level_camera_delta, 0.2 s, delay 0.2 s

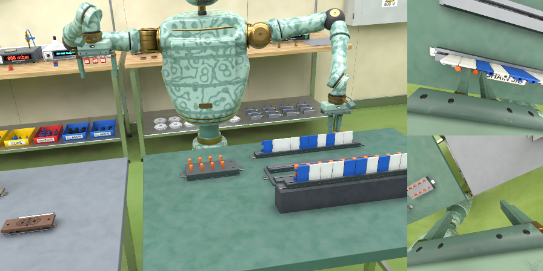R -405 351 1391, 0 100 0, -100 0 6, 110. L 505 660 1474, -1 100 -2, -99 -1 -13, 22. Camera 1590, -2 41 91, 100 6 0

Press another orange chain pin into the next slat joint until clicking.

R500500500500500500500 L446482485500500500500
